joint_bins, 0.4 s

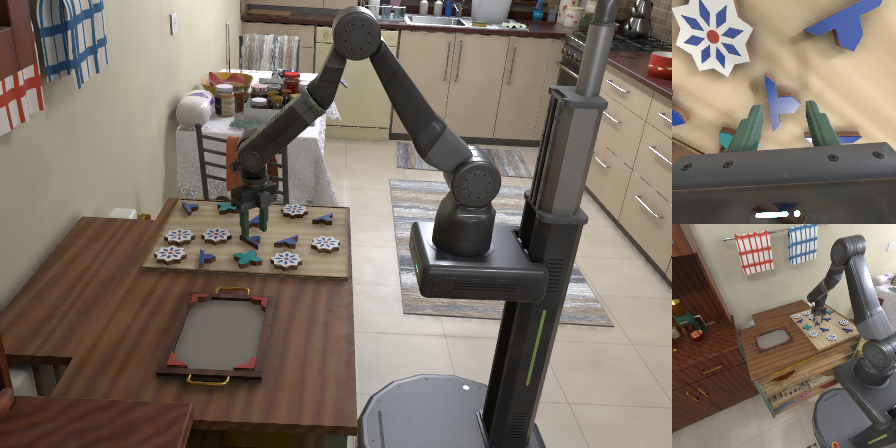R joints -1 50 85 0 46 47, 582 -54 47, 0 0 -100, -72 -70 -1, 47. Torso joints 481. Base. Camera 425 1395 787, -3 -90 -44, -100 1 5

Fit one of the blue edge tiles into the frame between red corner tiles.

128 129 128 128 126 128 109 128 128 128 128
